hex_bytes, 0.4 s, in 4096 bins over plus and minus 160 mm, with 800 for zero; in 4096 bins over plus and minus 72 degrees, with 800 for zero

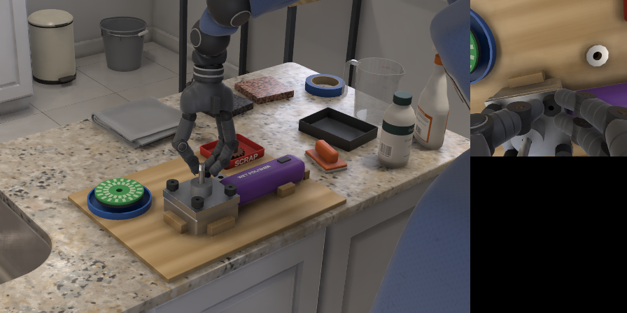R -31 769 1404, -2 99 -14, 91 7 40, 11, tips 0 -17 176, 15 16 178, -15 17 179. Base. Camera 1784, 2 47 88, 100 -4 0

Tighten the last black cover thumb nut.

81E8198018057F7CD1F1B80080080080080D80A8007EE804800800800
